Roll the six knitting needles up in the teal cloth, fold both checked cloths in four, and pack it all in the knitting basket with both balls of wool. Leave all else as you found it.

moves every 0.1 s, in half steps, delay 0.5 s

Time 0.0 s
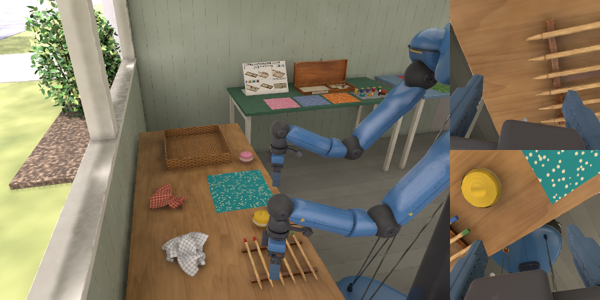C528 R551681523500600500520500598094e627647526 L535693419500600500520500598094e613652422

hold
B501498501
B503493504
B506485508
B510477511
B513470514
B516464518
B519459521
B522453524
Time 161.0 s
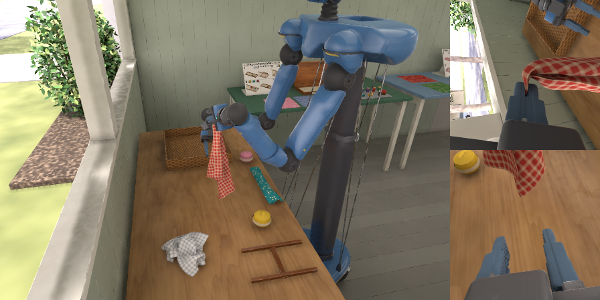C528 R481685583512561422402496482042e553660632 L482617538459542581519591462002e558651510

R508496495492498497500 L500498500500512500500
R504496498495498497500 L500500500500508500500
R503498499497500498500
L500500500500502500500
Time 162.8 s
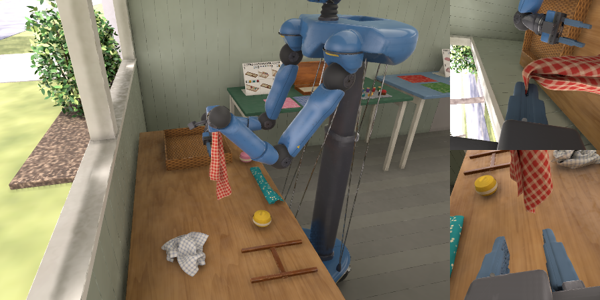C528 R484683581519547414402500479042e553660632 L481617537481542589509591459002e549644507

hold
hold
hold
R502502489500498500500
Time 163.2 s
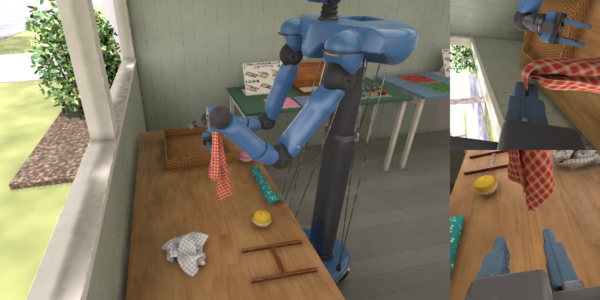C528 R484683581519547414402500479042e553660632 L481617537481542589509591459002e549644507

R504506479498494499500
R506508468497492498500
R506508461496492500500
R507510457496492500500
R508510455496492500500
R507510457496492500500
R506508461496492500500
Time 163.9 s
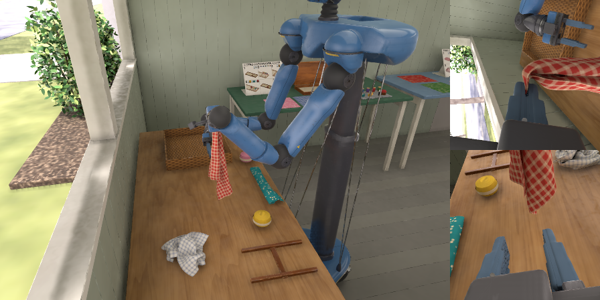C528 R485684579521546414403500477042e553660632 L481617537481542589509591459002e549644507

R503506469497494498500
R504504479498494499500
R502502489
hold
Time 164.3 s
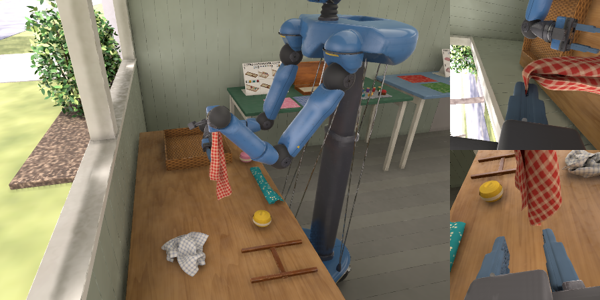C528 R486686569527543414404500471042e550659629 L481617537481542589509591459002e549644507

R502500501
R502500501
hold
hold
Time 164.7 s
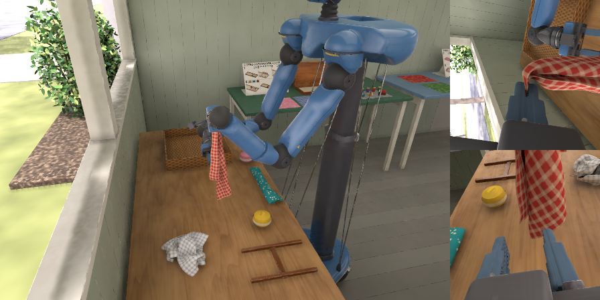C528 R487688562532541414406501465042e547658627 L481617537481542589509591459002e549644507

R502500494500500500497
R504502486
R507502481
R508504477
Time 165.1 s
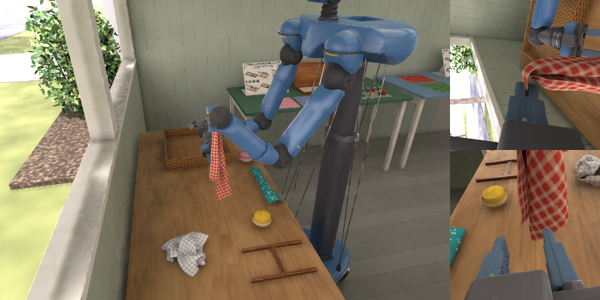C528 R488688562532541415406500465042e547658627 L481617537481542589509591459002e549644507

R507504474500500500497
R508504472
R509504475
R510504478500500500497
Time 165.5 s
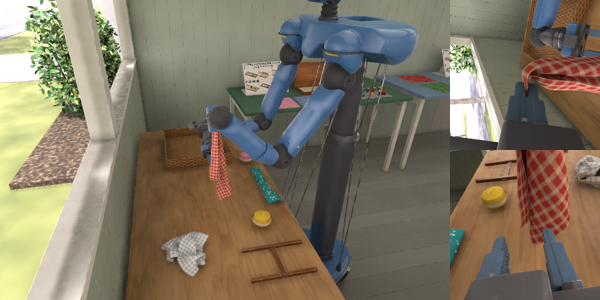C528 R488688560532541415406500465042e547658626 L481617537481542589509591459002e549644507

R507502481
R504502486
R502500494
hold
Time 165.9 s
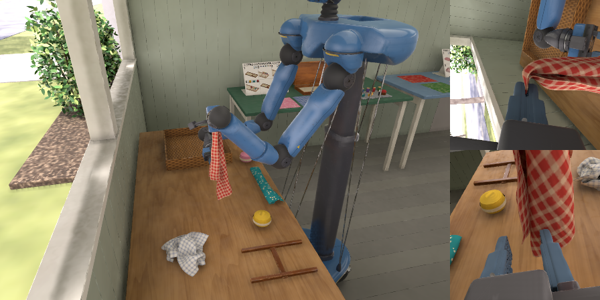C528 R490689554532541415406500465036e548658625 L481617537481542589509591459002e549644507

hold
R500500500
hold
hold
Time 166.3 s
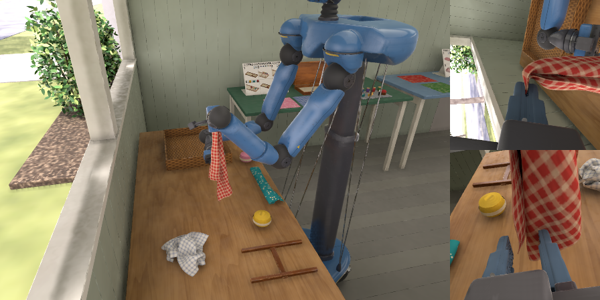C528 R491690550532541415406500465033e548658623 L481617537481542589509591459002e549644507

hold
hold
hold
hold
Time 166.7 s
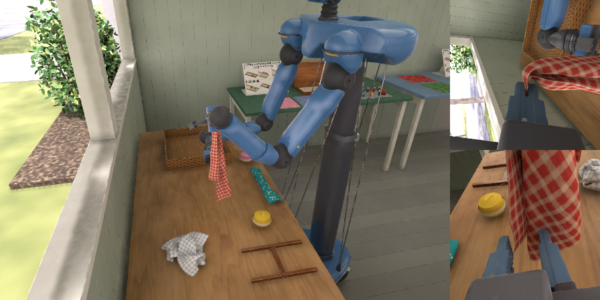C528 R491690550532541415406500465033e548658623 L481617537481542589509591459002e549644507

hold
hold
hold
hold
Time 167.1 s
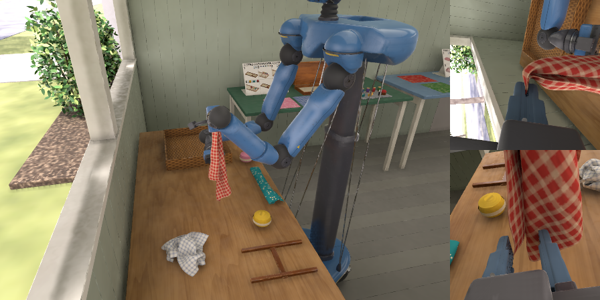C528 R491690550532541415406500465033e548658623 L481617537481542589509591459002e549644507

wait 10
R505500496
R509502494500500500497
hold
hold
hold
R502500501500500500497
R502498501500500500497
R500498500500500500497
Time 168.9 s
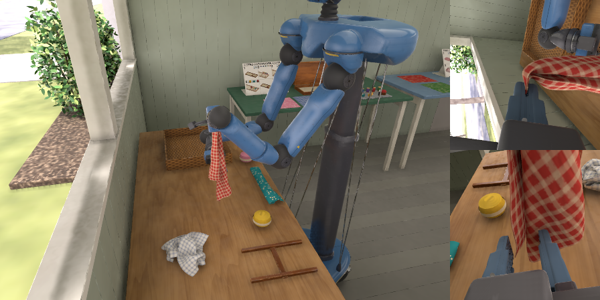C528 R492690549532541415406500465033e549658623 L481617537481542589509591459002e549644507

R500500500500500500497
R500500500500500500497
R500500500500500500497
R500500500500500500497
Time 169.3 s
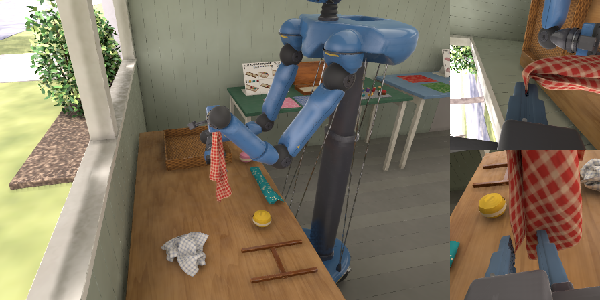C528 R492690549532541415406500465026e549658623 L481617537481542589509591459002e549644507

R502500501500500500497
R502498501500500500497
R500498500500500500497
R500500500500500500497
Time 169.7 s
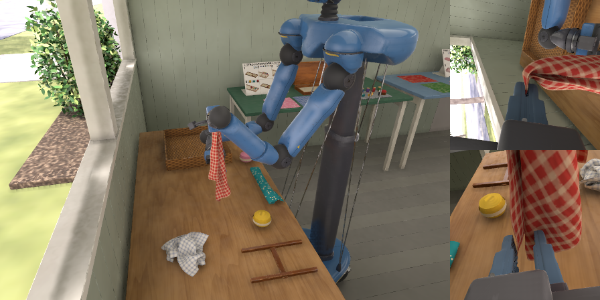C528 R492690549532541415406500465020e549658623 L481617537481542589509591459002e549644507

R501500498500500500497
R501500498500500500497
R500500500500500500497
hold
